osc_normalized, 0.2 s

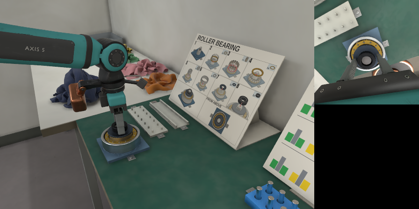R 642 -152 78, 0 0 -100, -58 -81 0, 58. Camera 194 -679 486, 69 57 -45, 61 -79 -6

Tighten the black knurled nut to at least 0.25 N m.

[0.003, 0.004, -0.001, 0.000, -0.002, 0.059, -0.06]
